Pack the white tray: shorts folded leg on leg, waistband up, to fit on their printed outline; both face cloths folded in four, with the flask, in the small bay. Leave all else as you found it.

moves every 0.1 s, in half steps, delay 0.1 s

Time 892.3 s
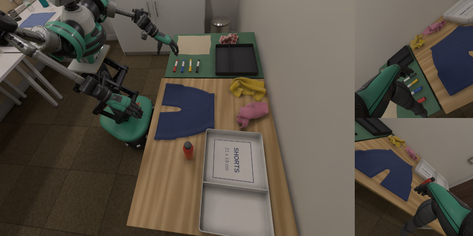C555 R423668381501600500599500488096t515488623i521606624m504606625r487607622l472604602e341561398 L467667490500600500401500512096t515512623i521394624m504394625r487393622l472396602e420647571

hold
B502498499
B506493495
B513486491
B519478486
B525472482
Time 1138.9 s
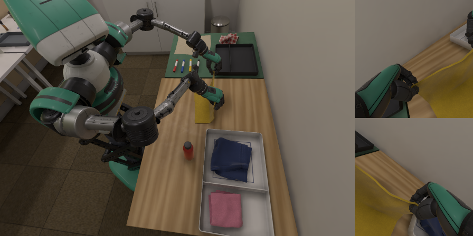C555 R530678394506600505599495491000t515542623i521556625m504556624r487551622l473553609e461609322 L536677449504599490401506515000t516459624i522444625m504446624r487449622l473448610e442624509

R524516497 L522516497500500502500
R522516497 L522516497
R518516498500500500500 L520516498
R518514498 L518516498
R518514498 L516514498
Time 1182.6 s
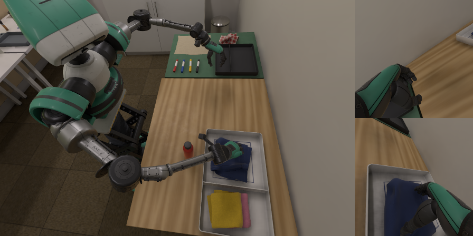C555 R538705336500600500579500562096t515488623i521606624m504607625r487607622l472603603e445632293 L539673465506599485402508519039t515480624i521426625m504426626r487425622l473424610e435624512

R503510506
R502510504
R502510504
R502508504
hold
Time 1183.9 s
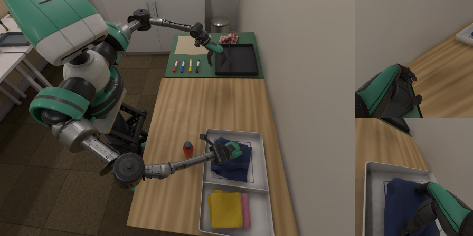C555 R540709337500600500579500562096t515488623i521606624m504607625r487607622l472603603e446634296 L539674465506599485402508519039t515480624i521426625m504426626r487425622l473424610e435624512

R500502500
R500504500
hold
R498502500
R498502500
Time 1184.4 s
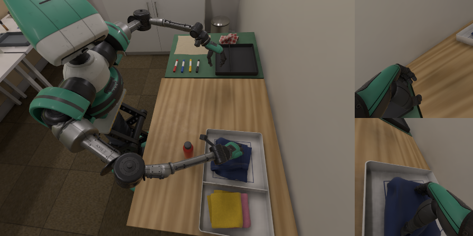C555 R540710337500600500579500562096t515488623i521606624m504607625r487607622l472603603e447634296 L539674465506599485402508519039t515480624i521426625m504426626r487425622l473424610e435624512

hold
R500502500
R500502500
R502504500500498500500
R502504498500496500500
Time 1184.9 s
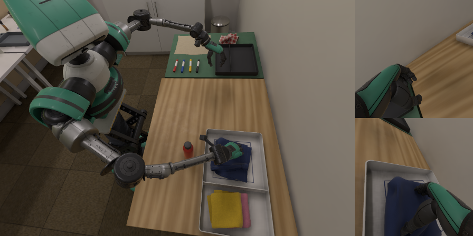C555 R540710337500600500578500562096t515488623i521606624m504607625r487607622l472603603e447635297 L539674465506599485402508519039t515480624i521426625m504426626r487425622l473424610e435624512

R502502498500496500500m501499500
R504502498500496500500
R504502500500494500500
R504502498
R504502498500496500500
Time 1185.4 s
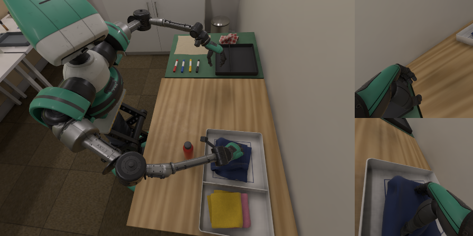C555 R541711337500600500575500566096t515488623i521606624m505606625r487607622l472603603e447636299 L539673465506599485402508519039t515480624i521426625m504426626r487425622l473424610e435624512

R504502498500496500500m499501500
R504500500500496500500
R504502500500496500500t499500500 L500500500
R504502498500494500500
hold
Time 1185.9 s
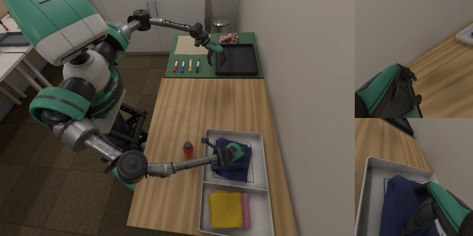C555 R541711337500600500573500568096t515488623i521606624m504606625r487607622l472603603e448637300 L539674465506599485402508519039t515480624i521426625m504426626r487425622l473424610e435624512

R504502500500496502500
R504502500500496502500m500502500
hold
hold
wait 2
R500502500500500498500
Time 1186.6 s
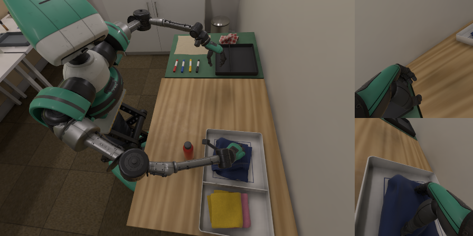C555 R542711336500600501571500571096t515488623i521606624m504606625r487607622l472603603e449638302 L539673465506599485402508519039t515480624i521426625m504426626r487425622l473424610e435624512

R500502498502500498500
R500502498502500498500
R500502498504500498500
R500502500503500496500m499501499
hold
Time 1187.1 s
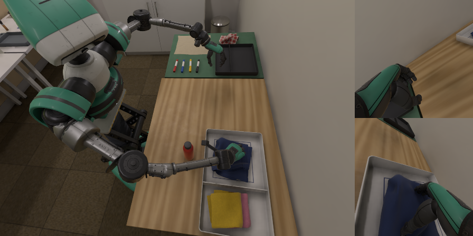C555 R542711336503600503571496570096t515487623i521606624m504607625r487607622l472603603e448639301 L539674465506599485402508519039t515480624i521426625m504426626r487425622l473424610e435624512

R500504500502500498500t500501500
Rm500501500
R500502498500498500500
R502502498500496500500t500503501
Rm500500501
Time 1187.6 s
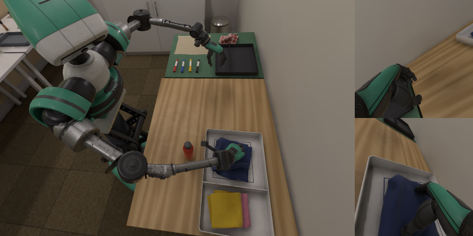C555 R542711336503600503570495571096t516487622i521606624m504608625r487607622l472603603e448639301 L539673465506599485402508519039t515480624i521426625m504426626r487425622l473424610e435624512

R504504500500496500500t499503501m500499501
R504502500
R504502500502496498500t498503501m501499500
R504502500502496498500
R502504500500496500500t498504501
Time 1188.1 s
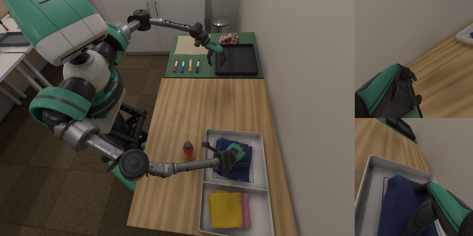C555 R543711336503600504568495573096t516487623i521606624m504606625r487607622l472603603e449639303 L539674465506599485402508519039t515480624i521426625m504426626r487425622l473424610e435624512

R504502500500496500500
R504502500500496498500
R504502500500496498500t498504500
hold
R502502500502498500500
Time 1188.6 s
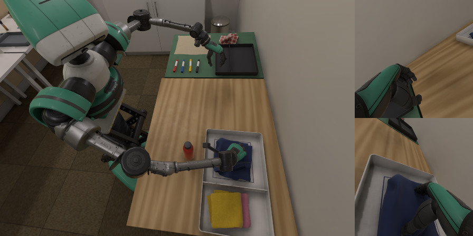C555 R544711336503600503566495575096t515488623i521606624m504607625r487607622l472603603e449639305 L539673465506599485402508519039t515480624i521426625m504426626r487425622l473424610e435624512

Rt499504501
Rt499504501m499499500
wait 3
Rt500503500
hold
hold
Rt500502501
Rt500503501
hold
Rt500503501
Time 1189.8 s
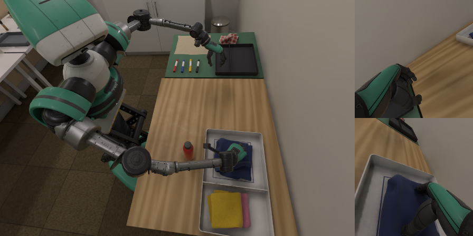C555 R544711336503600504565495576096t515490623i521606624m504606625r487607622l472603603e450640305 L539673465506599485402508519039t515480624i521426625m504426626r487425622l473424610e435624512

hold
Rm501500500
Rt501502500
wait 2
Rt501502501
hold
Rt501503501m500499500
Rt501502500
Rm499499500
hold
Rt501502501
Rt501503501
Rm500500501
Rt501503501
hold
Rt501502500
hold
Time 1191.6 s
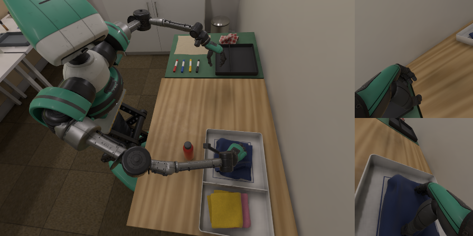C555 R544711336503600504565495576096t515490623i521606624m504607626r487607622l472603603e450640305 L539673465506599485402508519039t515480624i521426625m504426626r487425622l473424610e435624512

hold
Rm500499500
hold
Rm500499499
Rt500502501
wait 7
Rm501500501
hold
hold
hold
hold
hold
Rt501502500m500499500
hold
hold
Rt501502501m499499500
hold
hold
hold
hold
Rt500502500
hold
hold
Rm500500499
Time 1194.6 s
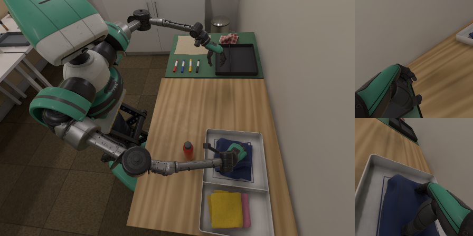C555 R544711336503600504565495576096t515490623i521606624m504607625r487607622l472603603e450640305 L539673465506599485402508519039t515480624i521426625m504426626r487425622l473424610e435624512

hold
hold
Rt501502501m500500501
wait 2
R500492500t501503501i500498501m501497501r500499500l500501500
R500484500t500504501m501496500r500498500l499500500
R498476500t500502500i500499500m500498500r500499500l500501500
R498468500t500499500
R498464498t499496500
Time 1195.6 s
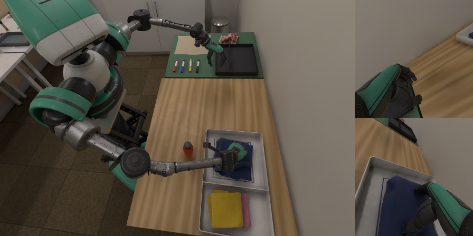C555 R544709336503600504565495576095t516493624i521603625m505603626r487605622l472604603e449638303 L539674465506599485402508519039t515480624i521426625m504426626r487425622l473424610e435624512

R500462500t499498501i500502500m500499500r500499500l500499501
R498464500t500499500i500503499m500500499l499501500
R498466502
R496468498m500501500
R494468497500502500500r500501500
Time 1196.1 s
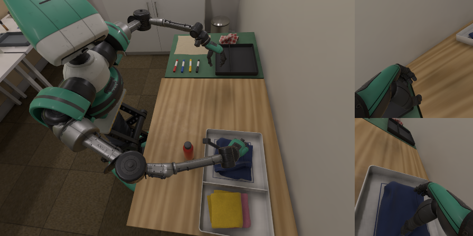C555 R544698336504600504565495576096t515490623i521604625m504604625r487604622l472602603e448634298 L539674465506599485402508519039t515480624i521426625m504426626r487425622l473424610e435624512

R489466495502506502500
R487466495504508502500
R485466494506510501500e482478468
R481466492506512501500
R476464489506514503500
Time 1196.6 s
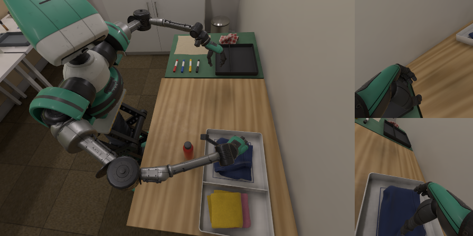C555 R540690335503600507570493571096t515490623i521604625m504604625r487605622l472602604e443629290 L539674465506599485402508519039t515480624i521426625m504426626r487425622l473424610e435624512

R475466489508516503500
R475466489508518503500
R473468489508520503500
R471470489510520503500
R470472487512520503500
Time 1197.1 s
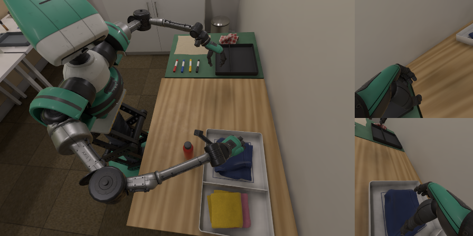C555 R534682333503599512580490560096t515490623i521604625m504604625r487605622l472602604e437625282 L539674465506599485402508519039t515480624i521426625m504426626r487425622l473424610e435624512

R468474488511522505500
R469476490511522505500
R469480492512522503500
R469482494512522503500
R471486493510520503500
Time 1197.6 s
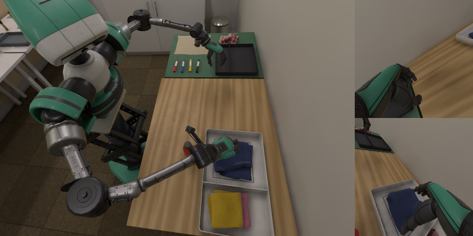C555 R526675330504597522590487541096t515490623i521604625m504604625r487605622l472602604e426622274 L539674465506599485402508519039t515480624i521426625m504426626r487425622l473424610e435624512

R471488495510520503500
R471492497513522505500
R471494497515522504500r500499500
R470498498516524502500
R466498498516528502500e458492483
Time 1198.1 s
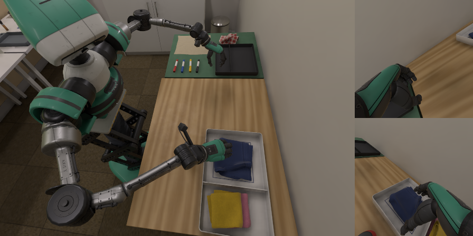C555 R519672330507594532597486521096t515490623i521604625m504604625r487605622l472602604e417620269 L539674465506599485402508519039t515480624i521426625m504426626r487425622l473424610e435624512

R464498498519530504500e458494485
R466496498521530504500m500499500l500501500e458496487
R464498500520532502500
R464498500522534501500
R464498500523532503500
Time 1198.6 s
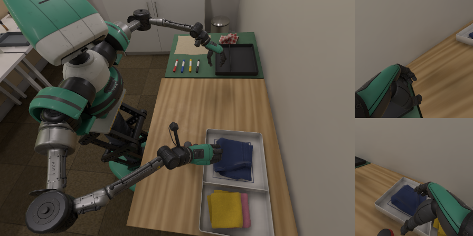C555 R509671330518587546598486488096t516490623i521604625m504604625r487604622l472602603e404619265 L539674465506599485402508519039t515480624i521426625m504426626r487425622l473424610e435624512

R464498500523532503500t500501500i500499500r500499500
R464500500522532501500
R464500500520530502500
R466498502520526502500
R470498502518524500500t500501501m500499500l500499501
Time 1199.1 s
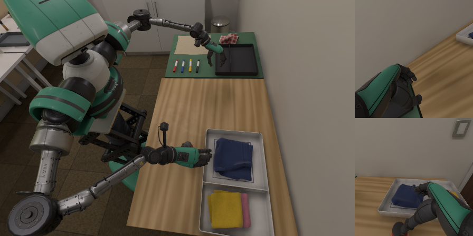C555 R500671330531578555591493459096t515491623i521603625m504604625r487603622l472603603e394619264 L539674465506599485402508519039t515480624i521426625m504426626r487425622l473424610e435624512

R472500501516520500500
R474502501516516500500
R478500501514512498500
R480502500510508499500i500499501m500499500r500499500
R484506502508504497500
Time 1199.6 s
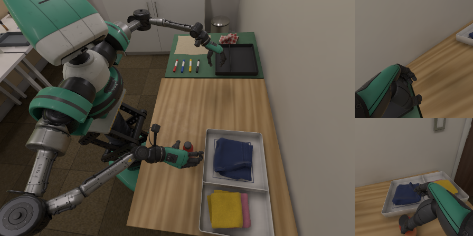C555 R493670330541569560583499444096t515492624i521603625m504603625r487603622l472601604e388617264 L539674465506599485402508519039t515480624i521426625m504426626r487425622l473424610e435624512

R486512504506502497500i500498501m499500500r500499500
R488520503506502497500i500499500m500499500
R489528505506500497500t500501500i500499500r500499500
R489536507504500498500t500505501
R489538507504500498500t499501500i500504499
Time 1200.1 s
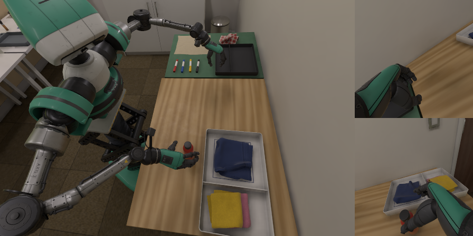C555 R490675332543565563582500443092t516493624i521598627m504601625r488602622l472601604e387619264 L539674465506599485402508519039t515480624i521426625m504426626r487425622l473424610e435624512

R493538507504500498500
R493536507504500498500i500504499m500499500r500499500l500499500
R493532505t500502500i500502499
R494526503502500498500t500508501i500498500m500498500
Rt501500500i500500499m500499500l499503499
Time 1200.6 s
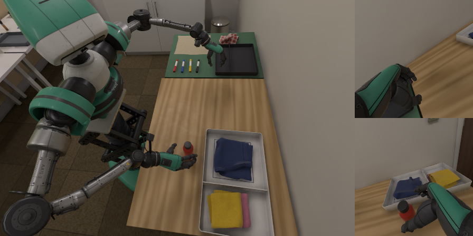C555 R488684333545562564582500443092t515494624i521601626m504601625r488601622l473598606e389621264 L539674465506599485402508519039t515480624i521426625m504426626r487425622l473424610e435624512

R498504502t500497500i500504499
R500500500m500501500
hold
Rt500501500i500501500m500499500r500499500l500501500
R502502502i500497500
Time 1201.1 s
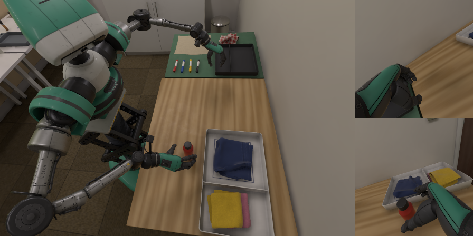C555 R488686334545561565582499443093t515493625i521602625m504600625r488601622l472599605e390622264 L539674465506599485402508519039t515480624i521426625m504426626r487425622l473424610e435624512

R502506504t500502500m500497500r500497500l500499501
R503508508t500499500m500499500r500498500
R505510507t500504501i500499501m500498500r500497500l500498501
R505510509t500501500i500498500m500498500
R505512509t500501500i500498500m500499500r500497500l500499501
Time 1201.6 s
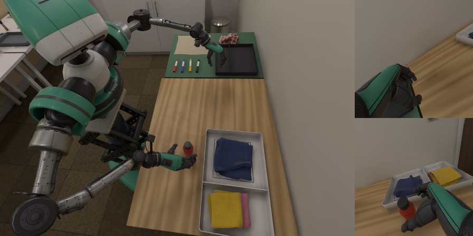C555 R489688335545562565582499443089t515495625i521600626m504598625r488598622l472597606e391624264 L539674465506599485402508519039t515480624i521426625m504426626r487425622l473424610e435624512

R505514509t500505501i500496500m500499500
R505514511t500502499i500499499m500497500r500498500l500498501
R505512511500500502500i500497499
R507512511i500497500m500496500r500497500l500498501
R507512509t500500499i500499500m500499500r500498500
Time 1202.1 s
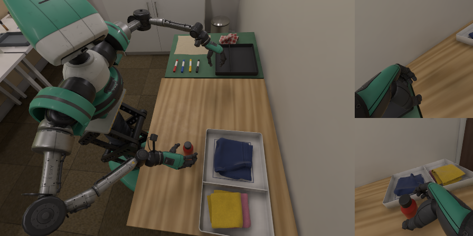C555 R490691338545562565582500443080t515500625i521595625m504595625r488595621l472595607e395627265 L539674465506599485402508519039t515480624i521426625m504426626r487425622l473424610e435624512

R505512509t500505501i500496501m500498500r500497500l500498501e517508504
R505512509t500503500i500498500m500498500e516506502
R505510507t500504500m500499500r500497500l500498501
R505510505t500508500i500498500m500498500
R503506506t499500500i500501500m500499500
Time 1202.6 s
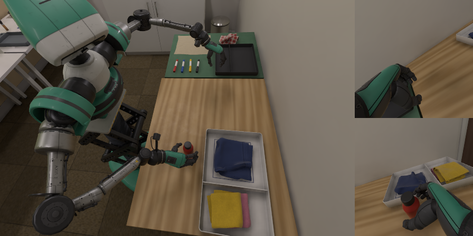C555 R492694340544562565582500443074t515503624i521591626m504592625r488591621l473593608e399630266 L539674465506599485402508519039t515480624i521426625m504426626r487425622l473424610e435624512

R500504504t500506500i500497500m500497500
Rt500498500i501499500m500499500
hold
hold
Rt500502500i500499500m500497500r500497500l500497501
Rt500504500i500496500m500495500r500495500l500495501
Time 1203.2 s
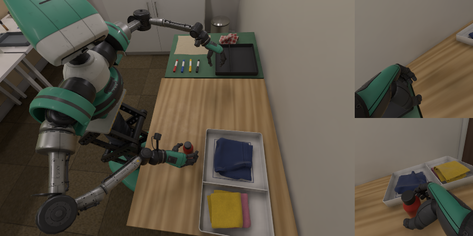C555 R492696341544562565582500443069t515505625i521589626m504589625r488589621l473591609e400631267 L539674465506599485402508519039t515480624i521426625m504426626r487425622l473424610e435624512

Rm500495500r500495500
Rt500503500i500496500l500497500
Ri499500500m500499500
Rt500509500i500496500m500497500
Rt500503500m500496500r500497500l500497500
Rt500504500i500496500m500495500r500495500l500495500
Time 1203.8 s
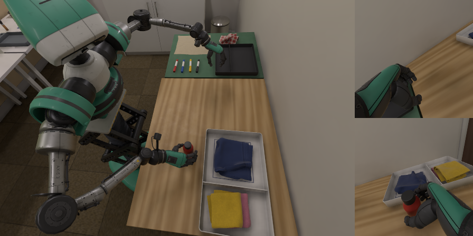C555 R492696341544562565582500443053t515514625i521582626m504582625r488584621l473585609e400631267 L539674465506599485402508519039t515480624i521426625m504426626r487425622l473424610e435624512

Rt500502500i500496500m500496500r500495500
Rt500504500i500498500m500499500
Rt500512498i500494499m500498499
Rt500501500i500499500m500499500
Rt500503500i500497500m500497500r500494500l500495500
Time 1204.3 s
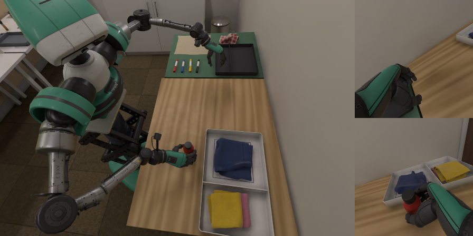C555 R492696341544562565582500443045t515519624i521578625m504580625r488579621l473581609e400631267 L539674465506599485402508519039t515480624i521426625m504426626r487425622l473424610e435624512

Rt500505500i500496500
Rt501508498m500497499
Rt501515497i500493499m500495499
Rt501519496i499490499m500494499r500497500
Ri499490498
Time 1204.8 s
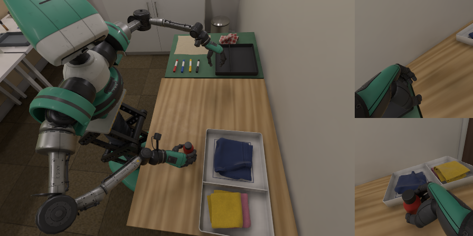C555 R492696341545562565582500443044t516519624i521577626m504578625r488575622l473576609e400631267 L539674465506599485402508519039t515480624i521426625m504426626r487425622l473424610e435624512

Rt501521496i499488498m500491499r500497499l500497500
Rr500497499
Rt501521495i500488498
Rm500492498
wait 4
R500492500
R500484500
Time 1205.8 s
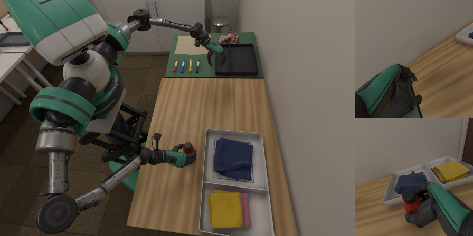C555 R492695341544562565582500443043t516519624i521576625m504577625r487574621l473573609e400631266 L539674465506599485402508519039t515480624i521426625m504426626r487425622l473424610e435624512

R500478500
R500474500
R502472500
R502470500
R500472498t499521495
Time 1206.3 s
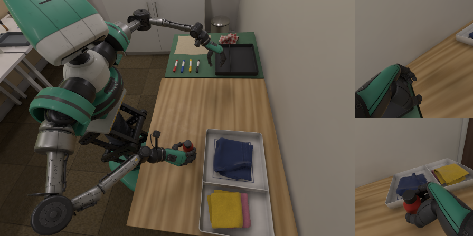C555 R493689341544562565582500443043t516519624i521576625m504577625r487574621l473573609e398628266 L539674465506599485402508519039t515480624i521426625m504426626r487425622l473424610e435624512

R500472498
R503474496500502500500
R507472495500504500500
R513472490500506500500
R518470484500508500500
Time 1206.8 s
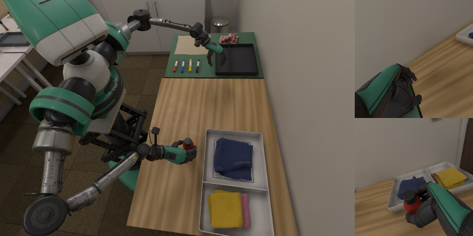C555 R494682340546562564581500442043t515519624i521576625m504577625r487574621l473573609e397625265 L539674465506599485402508519039t515480624i521426625m504426626r487425622l473424610e435624512

R524472479500510500500
R527472477502514500500
R529474474500514500500
R529478472500514500500
R531480472500516498500
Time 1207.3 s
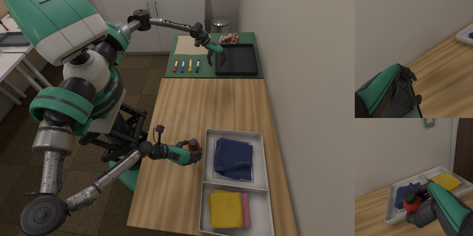C555 R501675333552562559574501433043t515519624i521576625m504577625r487574621l473573609e398624265 L539674465506599485402508519039t515480624i521426625m504426626r487425622l473424610e435624512

R531486472500516498500
R531490472500514500500
R533492470500514500500e518496502
R534494466500516500500
R536494463500516500500
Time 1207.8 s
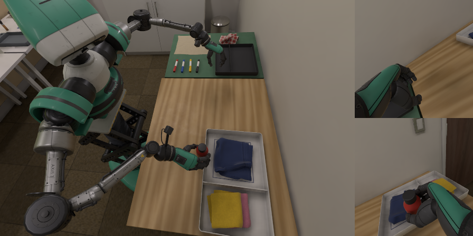C555 R509672325560561551565500424043t515519624i521576625m504577625r487574621l473573609e403624266 L539674465506599485402508519039t515480624i521426625m504426626r487425622l473424610e435624512

R539496459500518500500
R541496457498518500500
R541496455498518500500
R543496453500518500500
R545496452500518500500
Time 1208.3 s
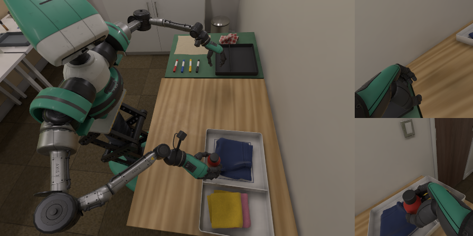C555 R520671314567562541552500414043t515519624i521576625m504577625r487574621l473573609e408626267 L539674465506599485402508519039t515480624i521426625m504426626r487425622l473424610e435624512

R545496454500518500500
R543496455500518500500
R543496455500518500500
R541498457500518500500e530500513
R539498459498518500500e530498513
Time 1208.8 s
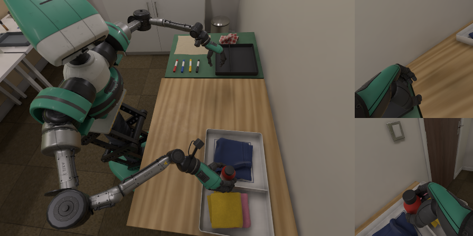C555 R531671302572561531539501408043t515519624i521576625m504577625r487574621l473573609e414627269 L539674465506599485402508519039t515480624i521426625m504426626r487425622l473424610e435624512

R538498461498516500500
R536500465500514500500
R534500468500514498500
R532500468500516498500
R531504470500514500500
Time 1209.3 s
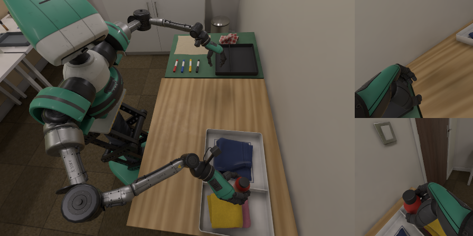C555 R542671291577561519524501403043t515519624i521576625m504577625r487574621l473573609e423628274 L539674465506599485402508519039t515480624i521426625m504426626r487425622l473424610e435624512

R531506472500514500500
R533508472498514500500m501491498
R533510472498514500500
R531510472500514500500e533502522
R529512474500514500500
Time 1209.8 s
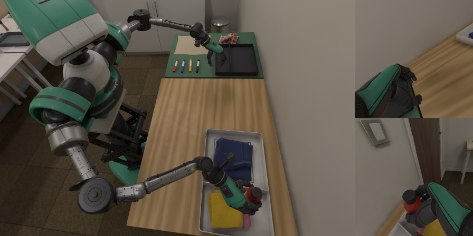C555 R551673282578562510512500401043t515519624i521576625m504577625r487574621l473573609e431630279 L539674465506599485402508519039t515480624i521426625m504426626r487425622l473424610e435624512

R527510477500512500500
R526510479500510500500
R524510479500510500500
R522510481500510500500
R520508483500510500500
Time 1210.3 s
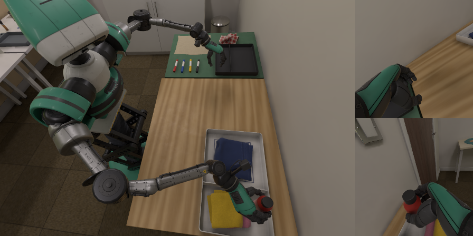C555 R558676277579562503503501400043t515519624i521576625m504577625r487574621l473573609e437632285 L539673465506599485402508519039t515480624i521426625m504426626r487425622l473424610e435624512

R516506486500508498500
R509502491
R502500496498502500500
hold
R500498500500500500500
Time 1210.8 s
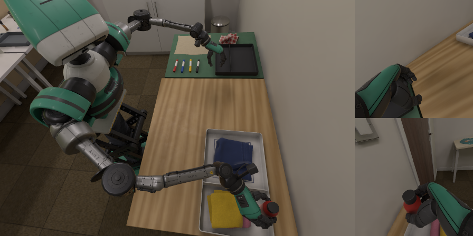C555 R561678273579562498497500400043t515519624i521576625m504577625r487574621l473573609e441633289 L539674465506599485402508519039t515480624i521426625m504426626r487425622l473424610e435624512

hold
R500500502
R498506502
R498510500
R500514500
R500518500
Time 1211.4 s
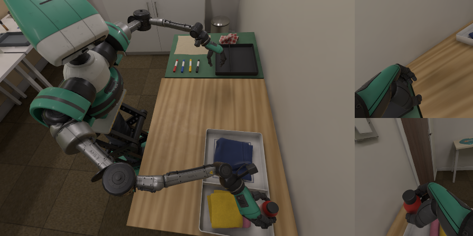C555 R561679273579562498497500400043t515519624i521576625m504577625r487574621l473573609e442634290 L539674465506599485402508519039t515480624i521426625m504426626r487425622l473424610e435624512

R500522500
R500522500
R500522500
R500522500
R500522502
